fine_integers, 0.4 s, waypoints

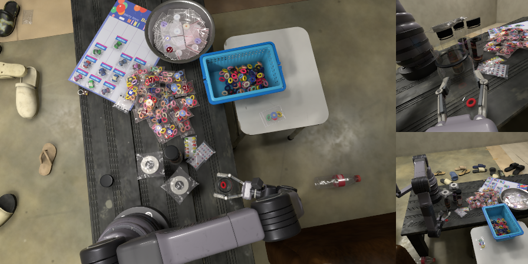R 283 -111 69, -41 88 -25, 91 42 0, 50. Camera 240 -67 969, 16 12 -98, 58 -82 -1
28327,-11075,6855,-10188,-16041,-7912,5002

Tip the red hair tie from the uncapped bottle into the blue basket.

28329,-11081,7207,-10187,-16048,-7886,4397
